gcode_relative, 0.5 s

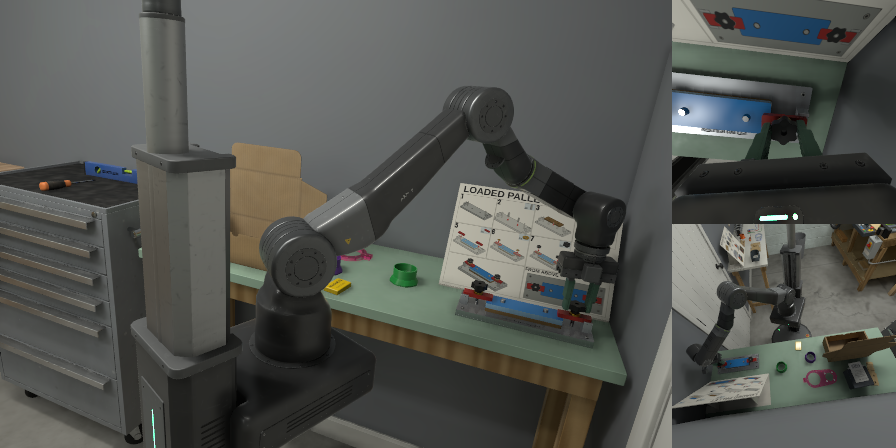R 638 -319 930, 0 0 -100, 57 -82 0, 35. Base. Camera -424 -579 1382, 68 67 -30, 72 -69 7

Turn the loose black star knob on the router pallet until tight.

G91 G1 X0.0 Y0.0 Z0.0 A-0.1 B0.0 C-30.8 S47.4
